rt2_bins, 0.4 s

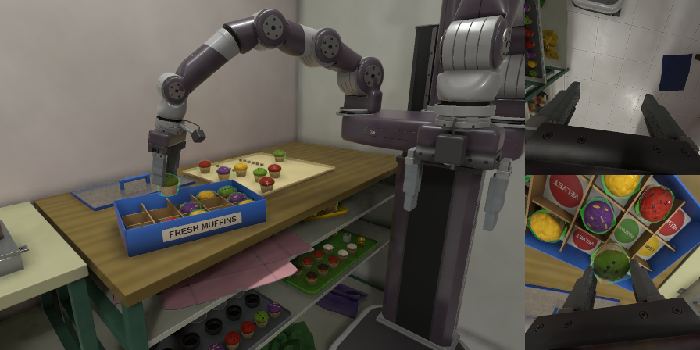R 576 -443 126, 9 -18 -98, 87 49 -1, 51. L 467 175 172, 0 0 -100, 0 100 0, 94. Base. Camera 967 283 358, -69 -67 -28, -69 72 -2

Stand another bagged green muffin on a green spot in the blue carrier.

0 149 142 120 128 128 128 123 128 128 128 128 128 128 0 128 128 128
